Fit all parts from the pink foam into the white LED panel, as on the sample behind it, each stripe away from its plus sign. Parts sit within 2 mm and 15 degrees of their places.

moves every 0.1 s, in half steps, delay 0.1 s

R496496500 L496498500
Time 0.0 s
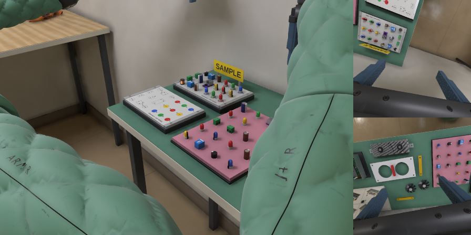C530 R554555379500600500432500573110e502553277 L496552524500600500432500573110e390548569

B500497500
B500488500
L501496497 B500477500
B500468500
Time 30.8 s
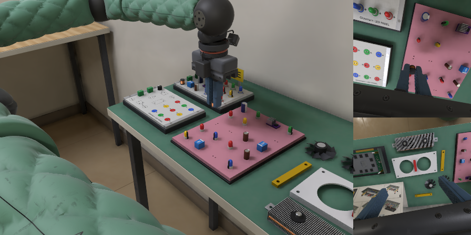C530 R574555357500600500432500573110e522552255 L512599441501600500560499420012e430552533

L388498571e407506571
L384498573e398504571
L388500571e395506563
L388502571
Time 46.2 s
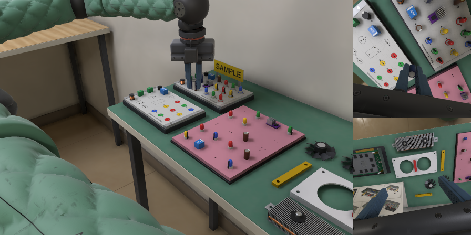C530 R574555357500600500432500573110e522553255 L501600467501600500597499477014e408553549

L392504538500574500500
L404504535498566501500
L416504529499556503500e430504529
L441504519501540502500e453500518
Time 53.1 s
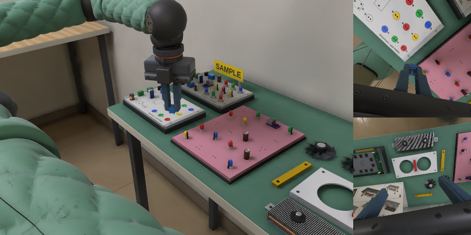C530 R574555357500600500432500573110e522553256 L487600438501600500597499474014e417553543

L433502592501426502500
L432504590500428500500
L439504582500436500500
L448504571500444500500e418502532
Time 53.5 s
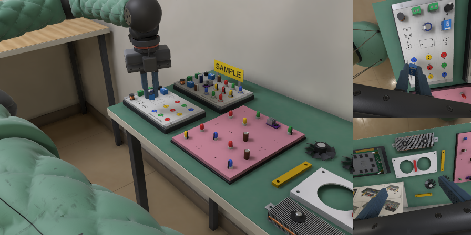C530 R574555357500600500432500573110e522553255 L473600458500600500595499530014e394554556

L461504549501460502500e441500524
L475502532501474502500
L488500512500488500500
L495498504500496500500
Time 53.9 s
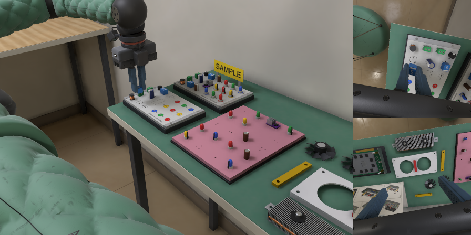C530 R574555357500600500432500573110e522553255 L464601470500600500581500559014e379554562

hold
hold
L497512499
L500526500
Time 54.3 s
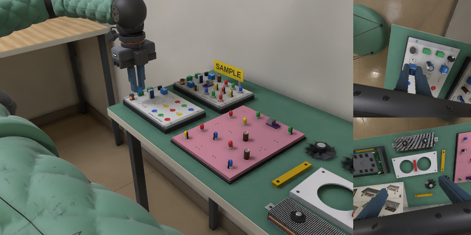C530 R574555357500600500432500573110e522553255 L464602471500600500580500560014e379554562

L500528500
L497524499
L497518499
L498512501
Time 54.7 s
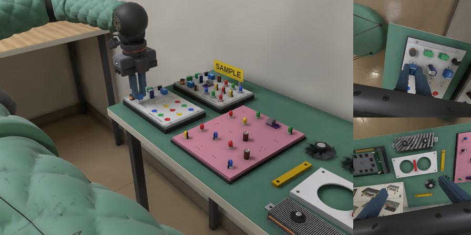C530 R574555357500600500432500573110e522553255 L464608470499600500580500560014e379558562

L498510501
L497510499
hold
hold
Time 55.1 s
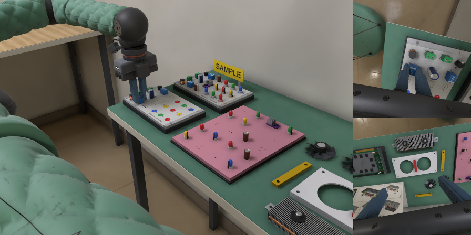C530 R574555357500600500432500573110e522553255 L464610470500600500580500560014e379560562

L497502499500500500515
L497500499500500500509
L497498499
L497494499
L496478500
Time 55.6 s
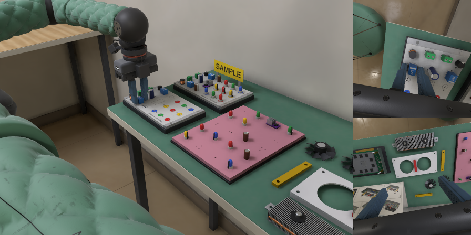C530 R574555357500600500432500573110e522553255 L464610470500600500580500560023e379560562

L497464499
L503466496
L511478490499500498506
L524484480e538490486
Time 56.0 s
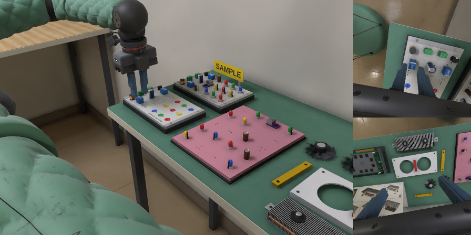C530 R574555357500600500432500573110e522553255 L465605470500600500580500560023e379557562

L539488470500500500500
L556490455
L571492444
L585492433
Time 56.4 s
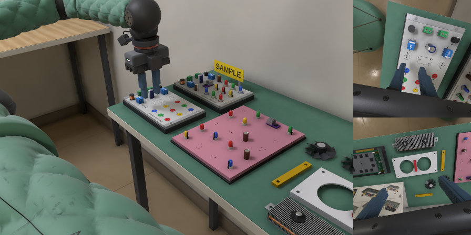C530 R574555357500600500432500573110e522553255 L476603462500600500580500560029e391555558

L589494431e609496439
L592494427
L590496428
L590500428
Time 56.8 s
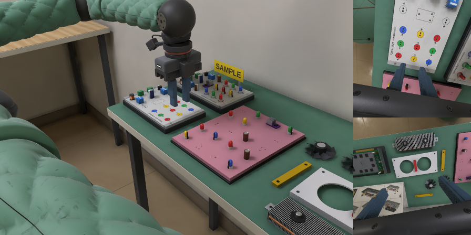C530 R574555357500600500432500573110e522553256 L496602446499600500580500560029e414554545

L592502427
L593506429e587502418
L591508430
L581508437
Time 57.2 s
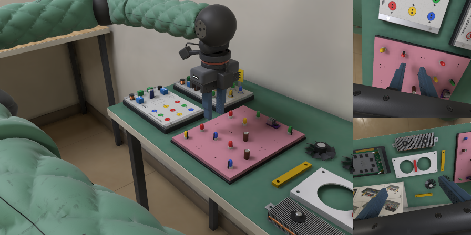C530 R574555357500600500432500573110e522553256 L517603430499600500580501560029e434554529

L564508449
L547504464
L529502477
L511500490
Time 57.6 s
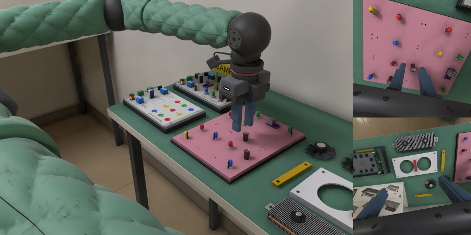C530 R574555357500600500432500573110e522553256 L531605420499600500580500560029e446555515

hold
hold
hold
hold
L500512500
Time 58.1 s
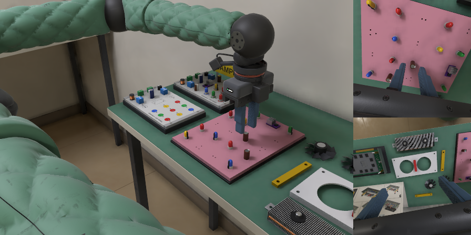C530 R574555357500600500432500573110e522553256 L532606419500600500580500560029e447555513

L501524502
L499526503e504518494
L496518502e504512494
Re505508506 L497510499e506510493
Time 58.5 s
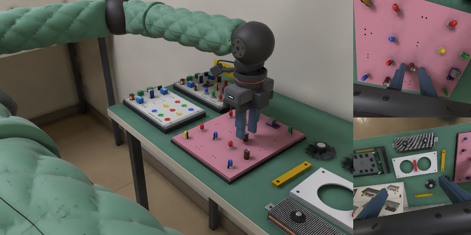C530 R574555357500600500432500573110e522553256 L532610419500600500580500560029e447557513

L497504499500500500471
hold
L498496501
hold
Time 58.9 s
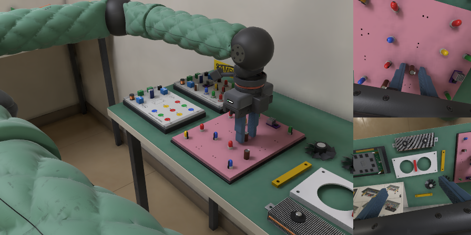C530 R574555357500600500432500573110e522553256 L532612419500600500580500560027e447558513

hold
hold
L497494499
L497480499
L496464502
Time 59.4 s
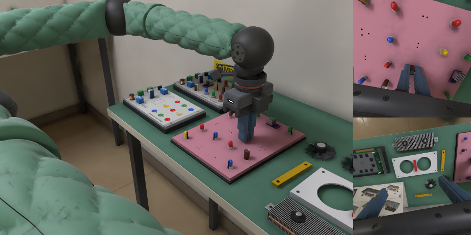C530 R574555357500600500432500573110e522553256 L532612419500600500580500560011e447558513

L494456505499496498500
L488454512500490500500
L477462526500480500500
L466476541500468500500e473492533
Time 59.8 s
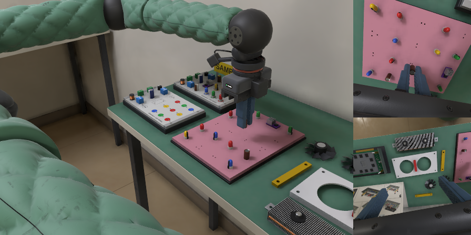C530 R574555357500600500432500573110e522553256 L530603421500600500576500565011e446554514

L451484559500454500500e458498551
L439488576500442500500e442500565
L429492589498432501500e431504573
L426492595499426503500
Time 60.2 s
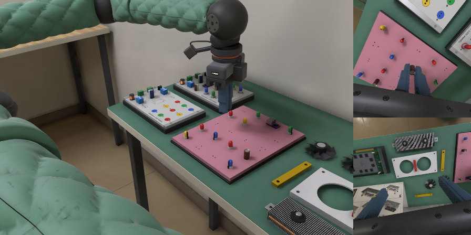C530 R574555357500600500432500573110e522553256 L519600436501600500547499588011e436552526

L422494597501424502500
L422498597500424500500
L424500596500424500500e409508565
L426504595501426502500e409504559
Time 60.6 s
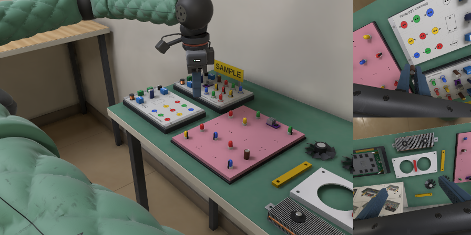C530 R574555357500600500432500573110e522553255 L503600457501600500491500600011e416553544

L432504585501434502500e415506549
L444504569500446500500e429508538
L460502550500460500500
L473500533500474500500
